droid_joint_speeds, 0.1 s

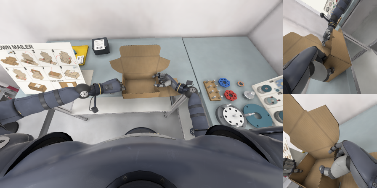R joints -7 14 1 99 93 -55 -2, 456 -106 912, -4 98 -21, 100 5 7, 29, tips 27 20 124, 20 85 126, 6 44 73, -10 40 65, -21 39 59. L joints 43 64 -82 120 82 -10 -53, 414 105 901, 42 -32 -85, -6 92 -38, 0, tips 16 -41 122, 16 -59 124, 7 -45 62, -10 -43 56, -22 -42 51. Torso joints 759. Base. Head -2 64. Camera 110 -1 1449, 44 -2 -90, -4 -100 0

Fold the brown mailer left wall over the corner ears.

[0.00, 0.00, 0.01, -0.01, 0.01, 0.00, -0.01, 0.60, 0.000, 0.000, 0.000, 0.000, 0.000, 0.000, 0.000, 0.000, 0.000, 0.000, 0.000, 0.000, 0.000, 0.000, 0.000, -0.29, -0.20, 0.57, 0.18, -1.25, -0.99, 1.11, 0.99, 0.000, 0.000, 0.000, 0.000, 0.000, 0.000, 0.000, 0.000, 0.000, 0.000, 0.000, 0.000, 0.000, 0.000, 0.000, 0.002, 0.000, 0.000, 0.00, 0.00, 0.00]
